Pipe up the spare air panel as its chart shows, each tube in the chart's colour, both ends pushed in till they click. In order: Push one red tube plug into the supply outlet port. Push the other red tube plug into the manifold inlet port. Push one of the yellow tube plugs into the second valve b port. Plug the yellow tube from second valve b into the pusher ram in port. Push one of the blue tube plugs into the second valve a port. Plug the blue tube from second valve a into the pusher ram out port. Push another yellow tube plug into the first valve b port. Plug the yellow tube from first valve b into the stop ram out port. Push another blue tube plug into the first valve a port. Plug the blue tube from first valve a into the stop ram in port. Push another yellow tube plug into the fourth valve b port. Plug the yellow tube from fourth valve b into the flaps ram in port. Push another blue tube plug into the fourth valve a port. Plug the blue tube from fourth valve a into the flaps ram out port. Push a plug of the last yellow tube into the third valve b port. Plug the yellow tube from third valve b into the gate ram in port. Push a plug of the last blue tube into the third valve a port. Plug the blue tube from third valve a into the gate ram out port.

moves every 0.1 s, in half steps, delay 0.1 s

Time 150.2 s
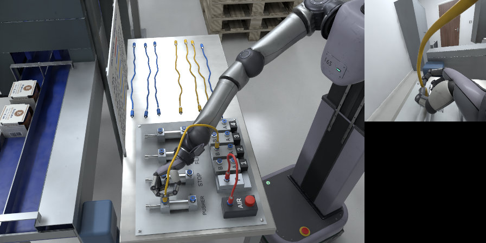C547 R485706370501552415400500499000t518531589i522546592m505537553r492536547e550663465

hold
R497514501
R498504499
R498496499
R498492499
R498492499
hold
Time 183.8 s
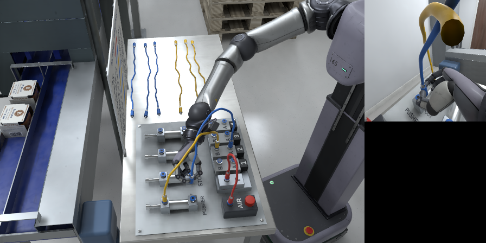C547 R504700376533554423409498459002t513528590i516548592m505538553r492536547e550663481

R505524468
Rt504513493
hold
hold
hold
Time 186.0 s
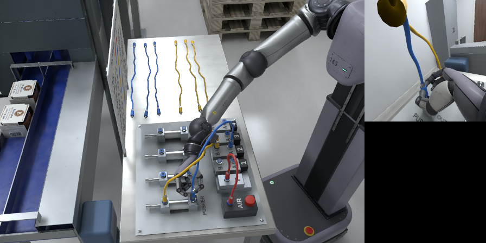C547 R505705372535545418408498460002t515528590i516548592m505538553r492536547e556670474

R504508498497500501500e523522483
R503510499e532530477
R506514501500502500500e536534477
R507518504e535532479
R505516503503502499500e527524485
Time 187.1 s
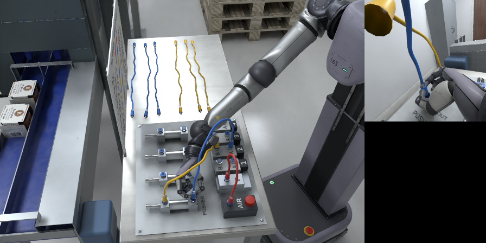C547 R505707371535545417408498460002t515529589i516548592m505538553r492536547e564677469

R502506501t501506498i501493496
R503502499t500499500i500499500
R501500498t500498500i500501500
R501498498t500497501i500502500
R501490498505500503500t500497500i500503500e489494512
R502482501510500503500t500497500i500503500e481488521
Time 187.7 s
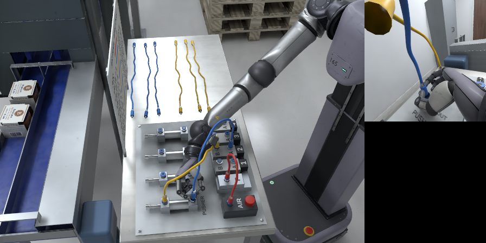C547 R505707371535546418408499460006t515525590i516550592m505538553r492536547e563677469

R502474501514500503500i500503500e473482526
R503474502515498502500t499501500i499503499m500499504r500499504e475480523
R503482502512500503500t499501501m500500505e481484517
Rm500500505r500499505
Rm500500505r500499504
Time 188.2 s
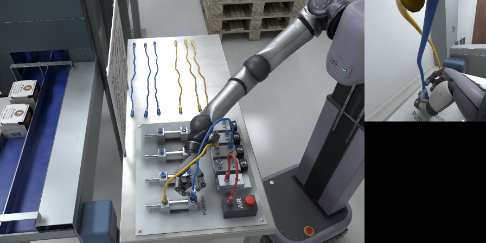C547 R505704372534553422408500460009t515525590i515554591m505537558r492535551e559674473

Rm500499504r500499504
Rm500499503
hold
R500496500t500505500i500495500m500500501
R501496503498498499500
Rt500504500
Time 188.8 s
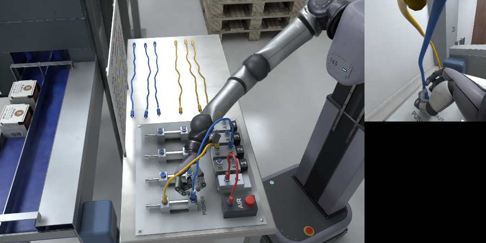C547 R505704372534553422408500460005t514527590i515552591m505536562r492534555e559674473

R501498503i500495500
hold
Rt500502500i501495500
Rt500500499i500498499
Rt501504498i501495497m500500499r500500499
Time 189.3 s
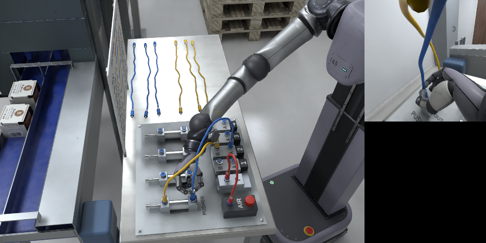C547 R505703373535553422409500459000t514529591i515547592m505536562r492534555e559674473

R502498497t501508496i502492495m500500497r500500497
R501498494t501509496i502491495e494492499
R501500494m500500497e493490496
R500504496t501507497i500493496m500500497r500500498e492490498
R501510498t500504498i499495498r500500498e497492498
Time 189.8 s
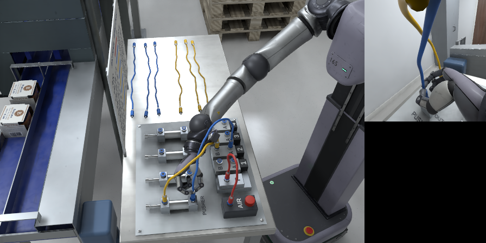C547 R505703372535553422409500459000t515530590i517546591m505536559r492534552e558672473

R500514500t500504499i499496498m500500497r500500498e498496499
R502520501r500500498e499498497
R502526501t500506498i501494497m500500497r500500498e502500497
R502530501t500507498r500501498e503500495
R502532501t500508497i501493496m500501498e503502495
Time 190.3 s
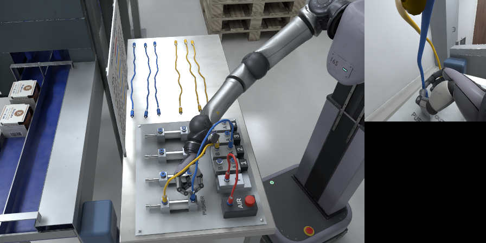C547 R505704372534552422409499460000t515529590i516546591m506537554r492534549e557671472

R502528501i502492496r500501499
Rt501509496r500501499
hold
Rt499508497r500501499
hold
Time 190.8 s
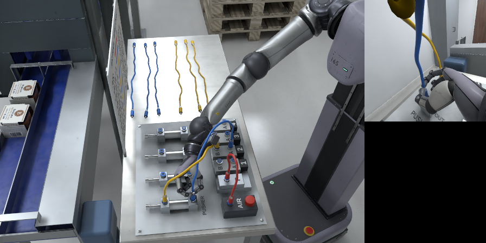C547 R505706372534552422409499460000t518530589i519546591m506537553r492536547e557671472

hold
R502508501
R503498499
R501494498
R503490499
hold
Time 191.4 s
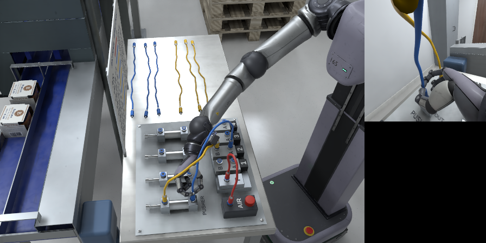C547 R505705372535553422409500460000t517530590i519546592m506537553r492536547e556670473

Rt499507497i498493496
Rt499505498i498495497
Rt499504499i498496498
hold
Rm500500501r500500501
Ri501495497
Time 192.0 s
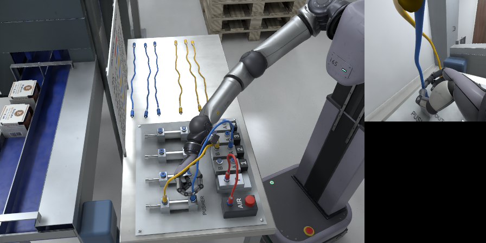C547 R505705372535553422409500460000t515530591i516546592m505537554r492536548e556670474

hold
Rt500505498i501494497
hold
Rm500500499r500500499
Rt500506497
hold
Ri501493496
hold
Rt500505498i500495497r500500501
R503500499t500499500i500502498m500499504r500499503
Rt500494501i499509499m500500505r500500506
R503502499t500491500i499511499m500498507r500498507
R503502499496502500500t500492500m500500506
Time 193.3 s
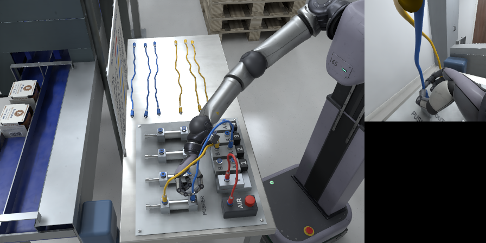C547 R505705372535553422409500459005t515527591i515551591m506537557r492535551e556670474

R502502501486508497500r500499503
R499500513479512493500t500499500
R495498532475514491500
R491496555477512492500
R489496575
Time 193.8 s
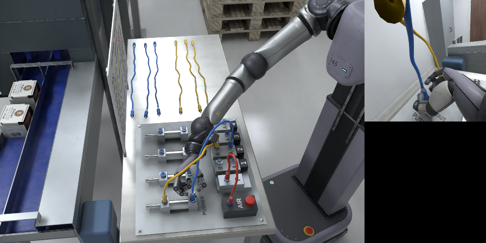C547 R504705374532543415406500465013t514521591i514558591m506537562r492534555e558675478

R490498589490504497500
R492498594
R495498596
R496496595e503502587
R498496596503500502500e496488595
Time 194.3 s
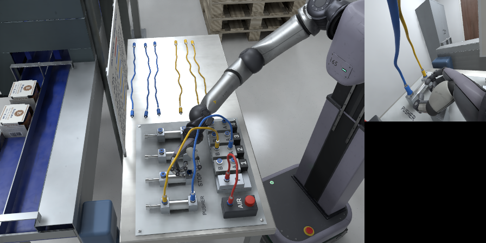C547 R502704392530537412405500468013t514521591i514558591m506537562r492534555e559679496

R503494599512502503500e490468605
R515494606519506504500
R533490616525508505500
R545490623528508507500e516442633
R552490627529508505500e533452627
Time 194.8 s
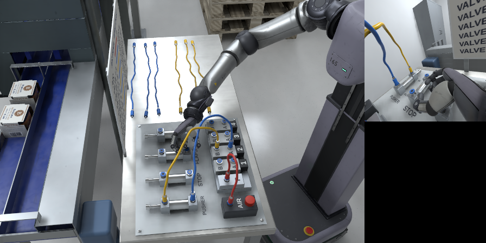C547 R503704413526547416404500471013t514521591i514558591m506537562r492534555e557670520

R549494627531510506500e546458616
R545496627531510506500e544444608
R539500629531510506500e543430601
R536504629531508506500
R535508631531508506500
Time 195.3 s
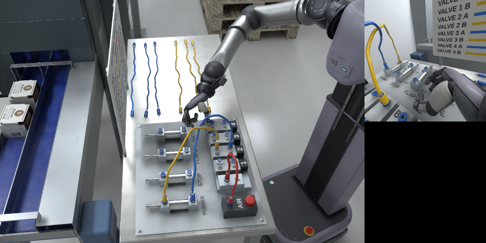C547 R511704440518565426402501478013t514521591i514558591m506537562r492534555e566659542

R535510631531508506500
R536512629531510506500
R536516627531510506500
R534520614529508505500
R531528599525508505500
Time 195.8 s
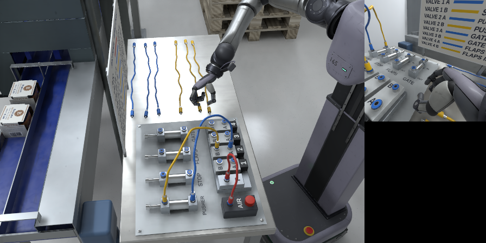C547 R518707467510579440401501485013t514521591i514558591m506537562r492534555e576641555

R526536568521506503500
R520544534515504502500
R511540509
R505528499
R502514497502500501500
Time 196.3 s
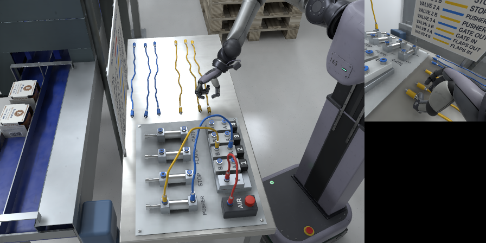C547 R522714478506586449401500488013t514521591i514558591m506537562r492534555e577638556

R502504497
hold
hold
R503508488500504500500t500503500i500496500
R504518477502508501500t500503499i500498499
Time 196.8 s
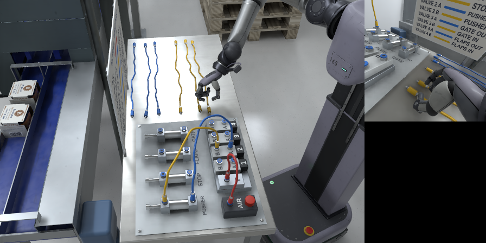C547 R522715478506586450401500488013t514521591i514558591m506537562r492534555e577639556

R505530471503508499500t500503500i500497500
R505536471503508499500t500502499
R504538481t500504499i501495499m500500498r500500498
R503534488t500499500i500499500m499500500r500499500
R503522495t500502499i500496499m500500499r500500499
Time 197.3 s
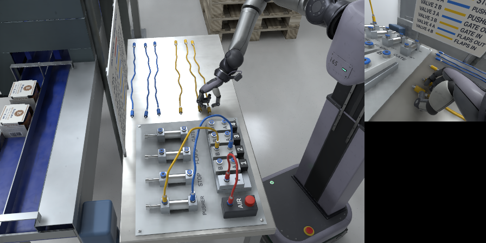C547 R522722473504587451400500493006t515526590i515553591m506537561r492534554e575647553

R502512497t500498501i500502501m500500501r500500501
Ri500502501m500500501
Rm500500502
hold
Rm500500502
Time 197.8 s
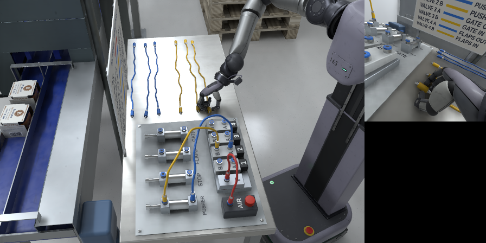C547 R523724473503587451400500493008t515525590i515554592m505536561r492534555e575648553

Rt500504500i500495500
Rm500500501
Rt500504500
Ri500500499
Rt500500499i501497499
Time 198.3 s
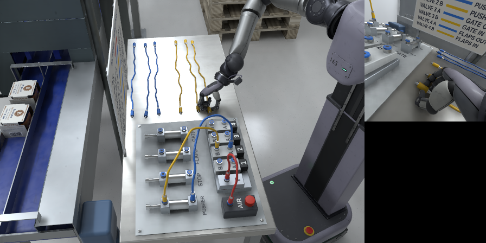C547 R523724473503587451400500493003t515528590i515551592m505536561r492534555e575648553

Rt501506497i502492496m500500499r500500498
Rt501511494i503486493m500500497
Rt501513493i502486492r500500497
Rm500500497
Rt501511495i502489495m500500497r500500498
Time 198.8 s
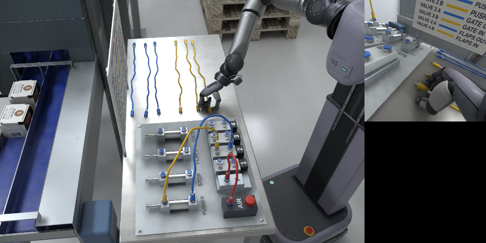C547 R523724473504587451400500493001t515529589i516548591m506536559r492534553e575648553

Rt500507498i500493497r500500498
Rt501506498m500500497r500500498
Rt501508497i501491496r500500498
Rt501510496i502490495m500500498r500500498
Rt501512495i502489494m500501498r500501498
